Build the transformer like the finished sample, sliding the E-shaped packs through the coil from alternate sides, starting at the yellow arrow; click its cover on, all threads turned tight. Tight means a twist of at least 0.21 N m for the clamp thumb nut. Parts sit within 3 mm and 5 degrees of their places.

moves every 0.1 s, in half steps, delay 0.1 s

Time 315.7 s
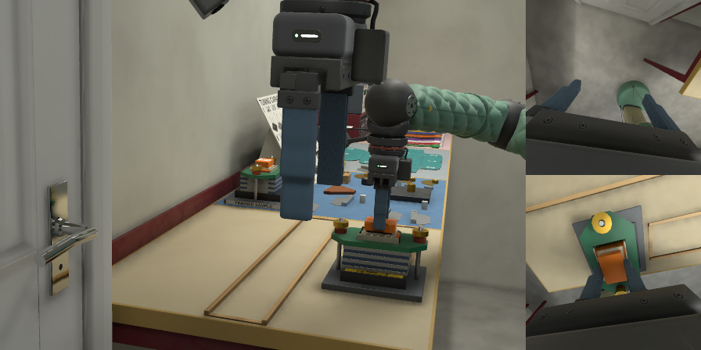C511 R554580544500600500527500596037e641541635 L511529373500600500527500596110e609482293

hold
hold
R502502500
R502508500
R502512502
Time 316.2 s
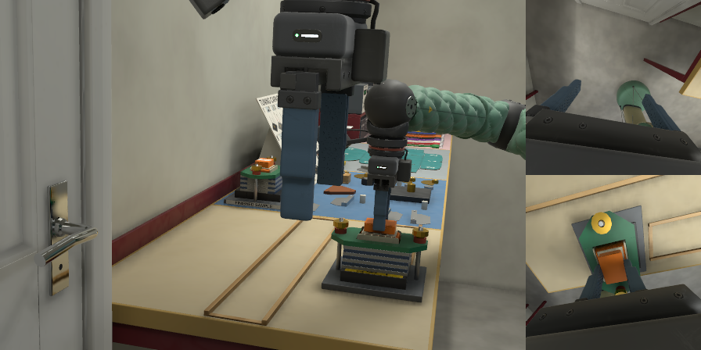C511 R554580544500600500527500596037e641541635 L511529373500600500527500596110e609482292

R502518502
R502524502
R502528502
R502526502500500500500
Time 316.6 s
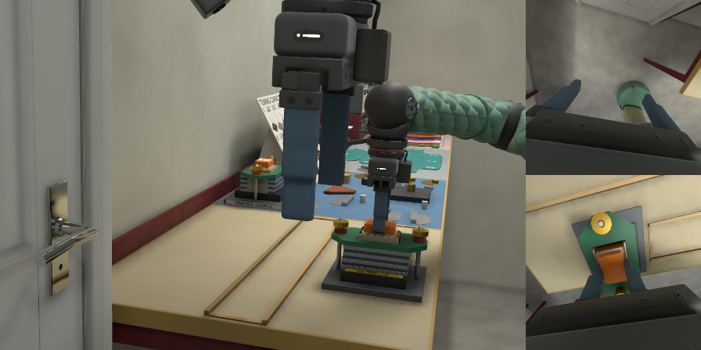C511 R554581544500600500527500596037e640541635 L511529373500600500527500596110e609482293

hold
hold
R502518502e496504499
R502510502e495496497
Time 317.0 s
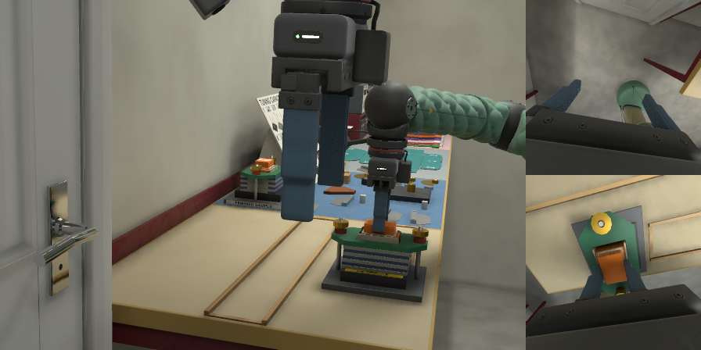C511 R554581544500600500527500596037e640542635 L511529373500600500527500596110e608482293

R502502502
R504496501
R504494501
hold
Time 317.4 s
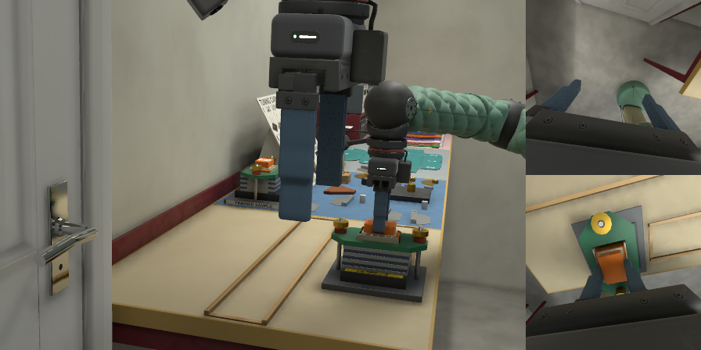C511 R554581544500600500527500596037e641540635 L511529373500600500527500596110e609482293

hold
R502494502500500500515
hold
hold
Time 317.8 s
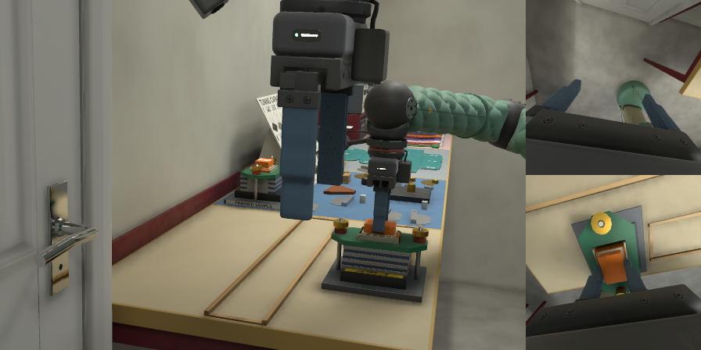C511 R554581544500600500527500596037e641540635 L511529373500600500527500596110e609482292

hold
R502498500
hold
hold
hold
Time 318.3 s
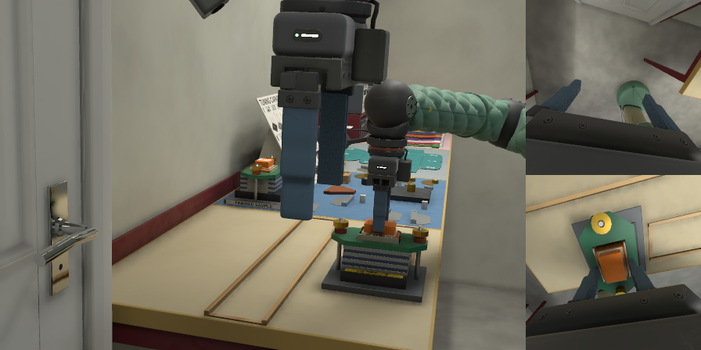C511 R554580544500600500527500596052e641540635 L511529373500600500527500596110e609482293

R504486501
R506472499
R514452498
R525438494500500500523
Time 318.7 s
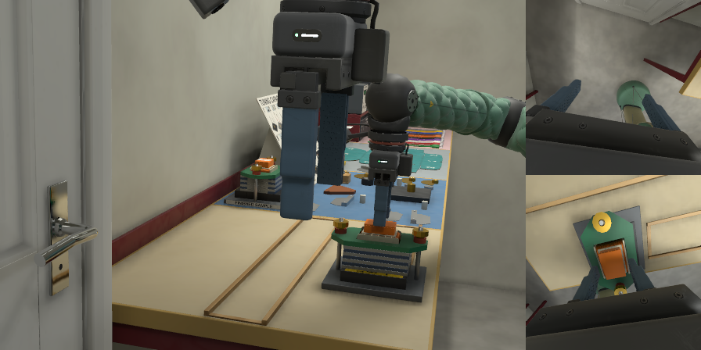C511 R554578544500600500527500596052e641539635 L511529373500600500527500596110e609482293

R545426488
R558422484500500500528
R558426484e518468499
R553438487
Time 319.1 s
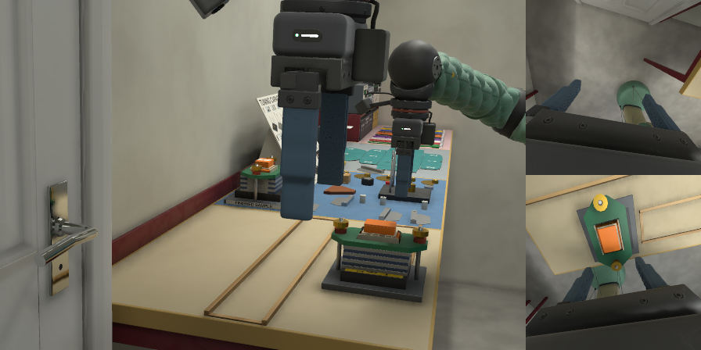C511 R564561541499600500527500596080e644534635 L511529373500600500527500596110e609482293

R537456492
R524472496
R512486498
R506494499
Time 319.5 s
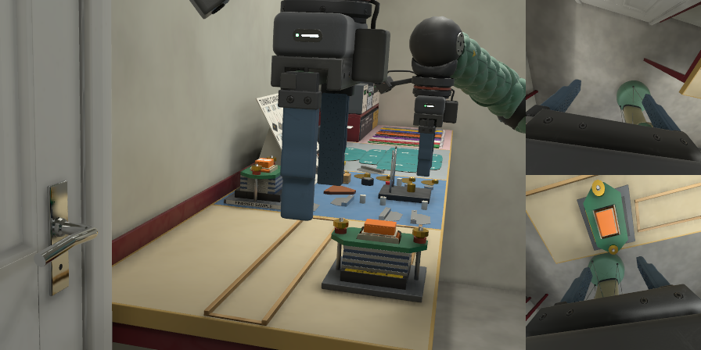C511 R571553540500600500527500596080e647529635 L511529373500600500527500596110e609482293

hold
R504498501
hold
hold
hold
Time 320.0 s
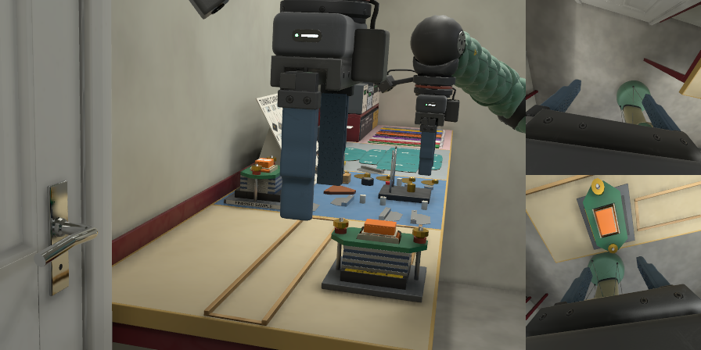C511 R571553540500600500527500596080e648529635 L511529373500600500527500596110e609482293

hold
hold
hold
hold
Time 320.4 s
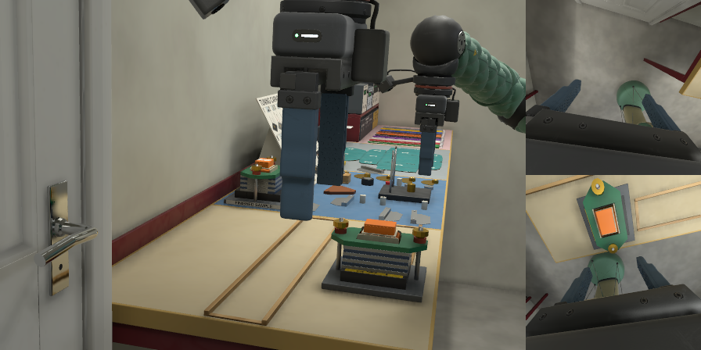C511 R571553540500600500527500596080e648529635 L511529373500600500527500596110e609482293

hold
hold
hold
hold
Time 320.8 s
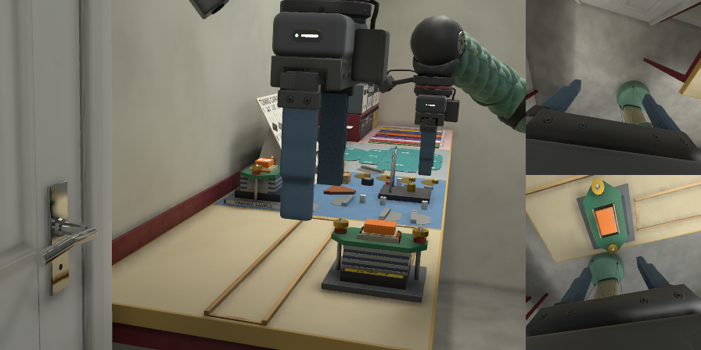C511 R571553540500600500527500596080e648529635 L511529373500600500527500596110e609482293

done
